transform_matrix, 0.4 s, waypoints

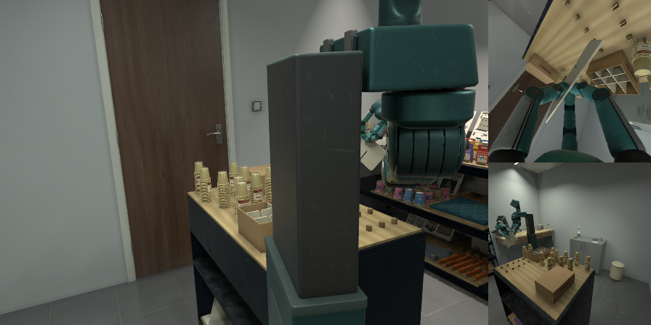R 265 592 342, -30 54 -79, -82 -57 -8, 0, tips 0 -11 153, 6 4 152, -6 4 152. Base. Camera -269 -530 534, 9 97 -22, 99 -11 -5
matrix: 0.490 -0.819 -0.300 0.265 -0.621 -0.569 0.539 0.592 -0.612 -0.078 -0.787 0.342; gripper: 0.000; thumb: 0.000 -0.011 0.153; index: 0.006 0.004 0.152; middle: -0.006 0.004 0.152
base: 0.000 0.000 0.000

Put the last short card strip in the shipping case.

matrix: 0.490 -0.819 -0.300 0.264 -0.621 -0.569 0.539 0.593 -0.612 -0.077 -0.787 0.341; thumb: 0.000 0.004 0.145; index: -0.010 -0.005 0.141; middle: 0.009 -0.005 0.141
base: -0.021 0.000 -0.024
